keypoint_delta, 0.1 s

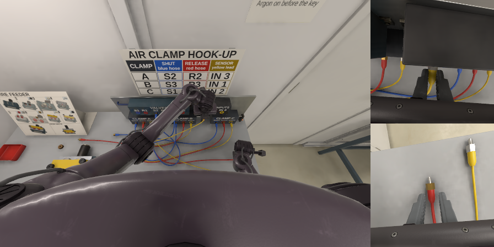R 330 747 180, 31 95 -2, -7 0 -100, 22. L 107 601 398, 9 96 27, 100 -10 1, 12. Base. Head 0 60. Camera 778, 0 87 50, 100 0 0

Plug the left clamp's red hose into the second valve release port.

R502515500499500502500500502 L500499500488501500512499500 B500500500 E499499
